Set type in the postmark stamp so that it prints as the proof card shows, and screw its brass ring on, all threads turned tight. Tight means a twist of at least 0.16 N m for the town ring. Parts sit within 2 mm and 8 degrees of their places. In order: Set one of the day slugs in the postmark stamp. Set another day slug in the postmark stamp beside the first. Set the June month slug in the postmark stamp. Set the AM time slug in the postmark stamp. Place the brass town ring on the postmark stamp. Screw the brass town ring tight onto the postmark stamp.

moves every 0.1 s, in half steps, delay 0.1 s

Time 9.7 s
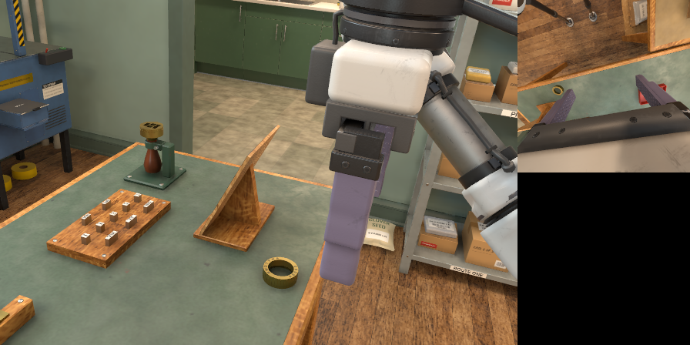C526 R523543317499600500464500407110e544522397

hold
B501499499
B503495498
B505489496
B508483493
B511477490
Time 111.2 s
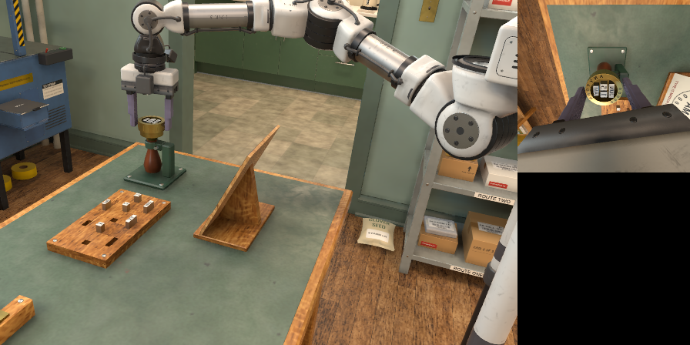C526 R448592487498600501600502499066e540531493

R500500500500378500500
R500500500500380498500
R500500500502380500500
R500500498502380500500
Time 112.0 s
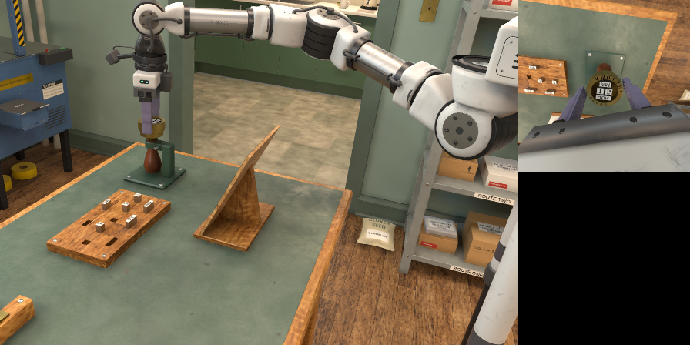C526 R449592487497600500490500600066e540537496

R500500500502470500460
R500500500500494500460
R500500498500500500490
R500500498500500500490
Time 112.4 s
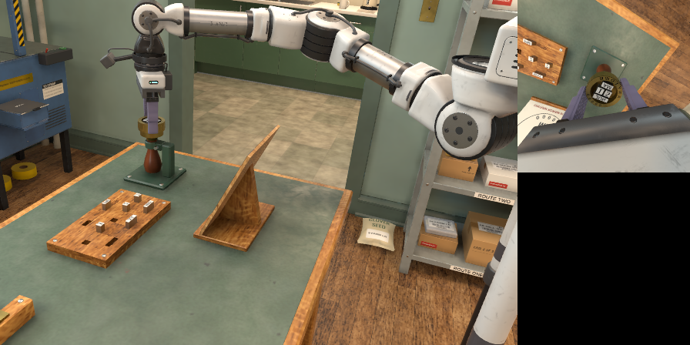C526 R448592487497600500467499595059e540538496

R500500498500500500490
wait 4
R500500498500550500500
R500500498500598500500
R502500499498624500500
R502500499498624500500
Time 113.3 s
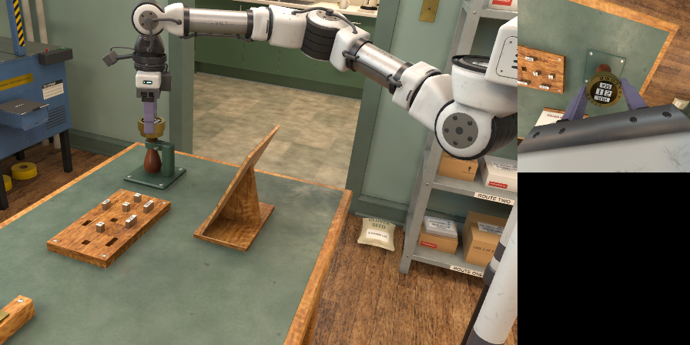C526 R448592487497600501498499600059e540537496

R502500499498626500500e501482494
R502500499498626500500
R502500499498626501500
R502500499496626501500
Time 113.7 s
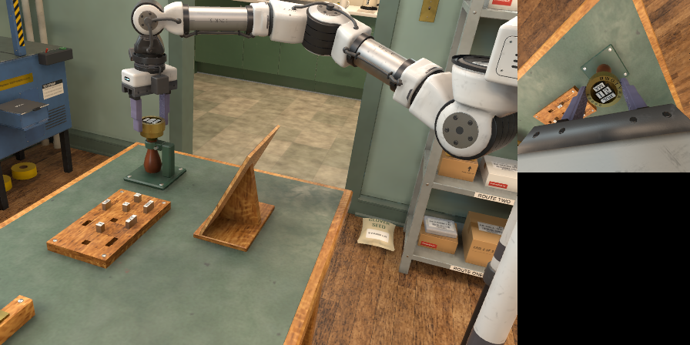C526 R448592487498600501575501566059e540534494

R503500497496626501500
R500498498498624501500
R500498498498612501500
R500498498498596501500
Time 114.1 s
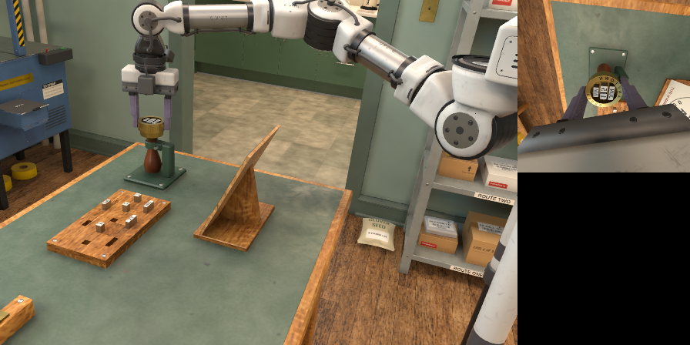C526 R449592487498600501599502487059e540531493

R500498498500574502500
R500498498500556500500
R500498498500540500500
R500498498500530500500
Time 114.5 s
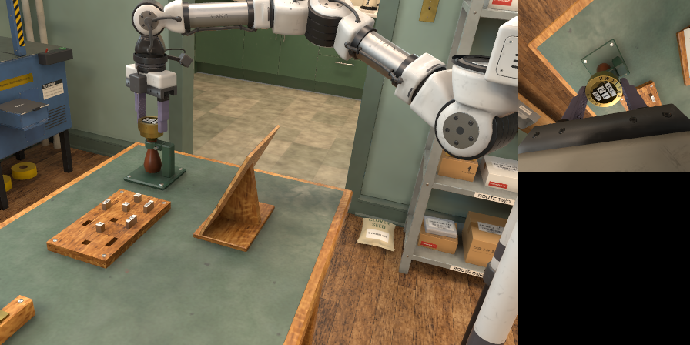C526 R449592487498600500575502433059e540529492

R500498498500522500500
R500498500500516500500
R502498500
hold
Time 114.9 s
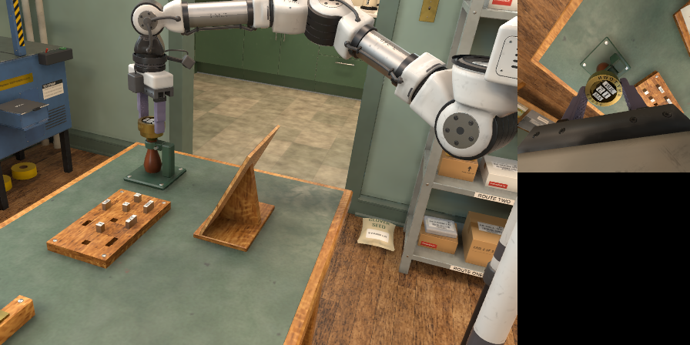C526 R449592487498600500565502424058e540529492

hold
R502498500500508500500
R502498500500516500500
R502498500500514500500
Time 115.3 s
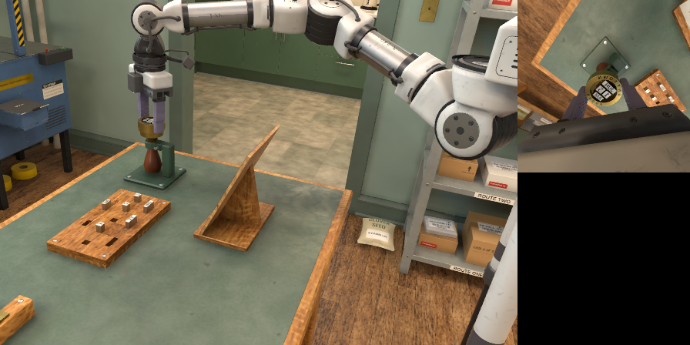C526 R449592487498600500560501420058e540528492

hold
hold
R504498501500510500500
R504498501500516500500
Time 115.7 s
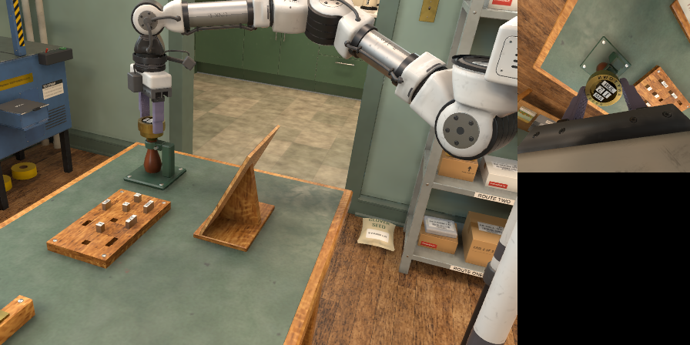C526 R449592487498600500557501418058e540528492

R504498501502514500500
hold
hold
R500498500500500500500
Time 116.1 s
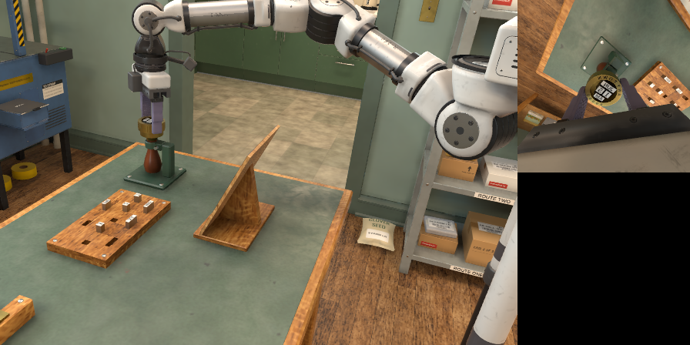C526 R449592487497600500552502414058e540528492

hold
hold
hold
R502498500500500500517
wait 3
R500500500
hold
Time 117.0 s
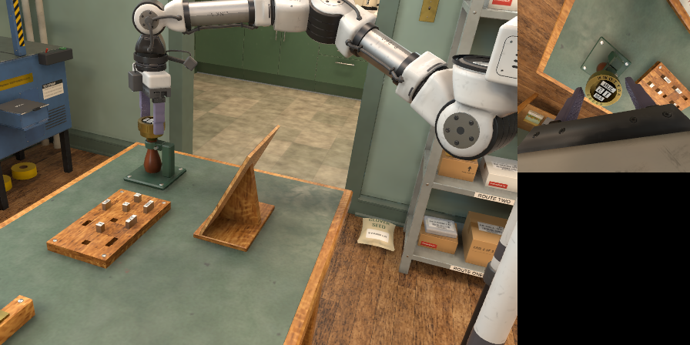C526 R449592487497600500552502414075e540527492

hold
R500492500
R502478500
R502458500
R500442500
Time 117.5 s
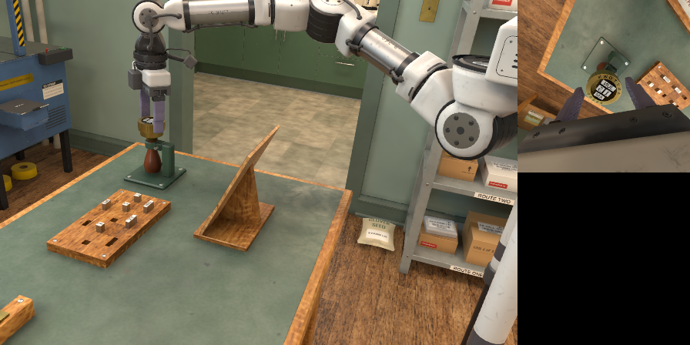C526 R449589487497600500552502414075e541526491

R498428500
R500424500
R500432502
R500448500
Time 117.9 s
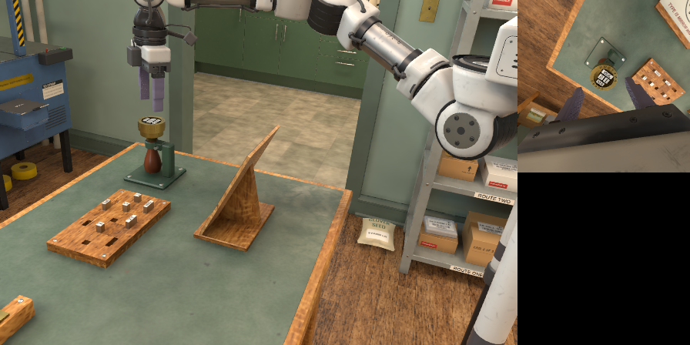C526 R449575487497600500552502414075e541521488

R500470500e495500497
R500488500e496504501
hold
hold
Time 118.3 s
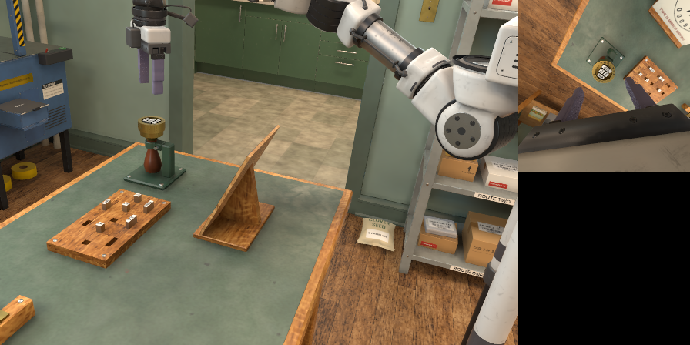C526 R449569487497600500552502414075e540521488

hold
hold
R500500500
hold
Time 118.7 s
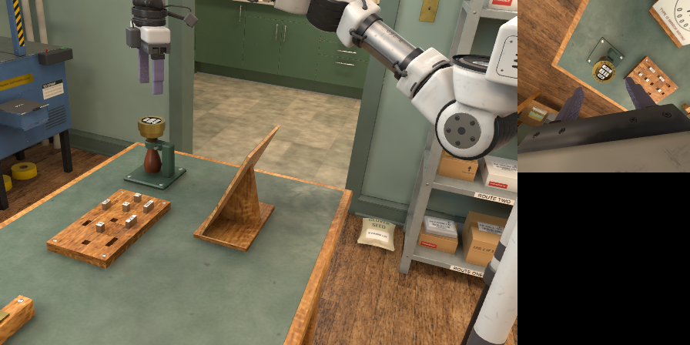C526 R449569487497600500552502414075e540521487

hold
hold
hold
hold
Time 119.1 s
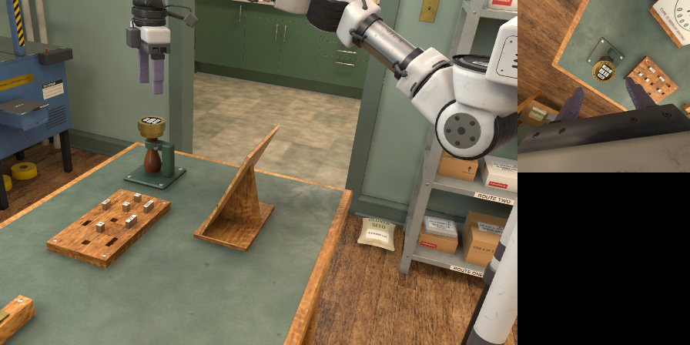C526 R449569487497600500552502414075e540521488

done
